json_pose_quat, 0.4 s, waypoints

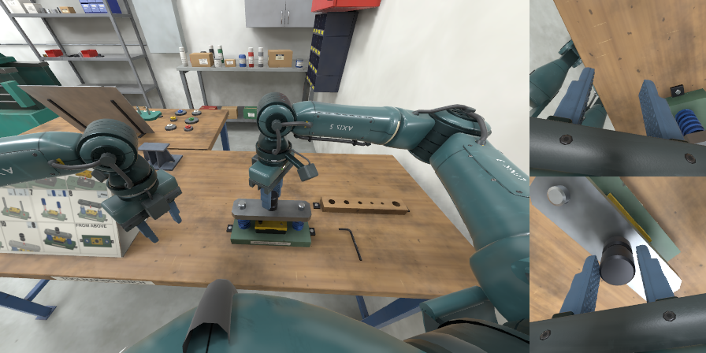R 394 -99 146, 0 0 -100, -70 72 0, 38. L 375 150 131, 0 0 -100, 69 -73 0, 47. Base. Head -13 41. Camera 111 -18 474, 73 -16 -66, -22 -98 0
{"right": {"position": [0.394, -0.099, 0.146], "rotation": [0.000, 0.376, -0.927, -0.001], "gripper": 0.038}, "left": {"position": [0.375, 0.150, 0.131], "rotation": [0.001, -0.929, -0.369, 0.000], "gripper": 0.047}, "base": [0.000, 0.000, 0.000], "head": [-0.219, 0.721]}

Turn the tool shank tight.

{"right": {"position": [0.394, -0.098, 0.148], "rotation": [0.000, 0.744, -0.668, 0.000]}, "left": {"position": [0.376, 0.150, 0.133], "rotation": [0.001, -0.929, -0.369, -0.001]}, "head": [-0.218, 0.721]}
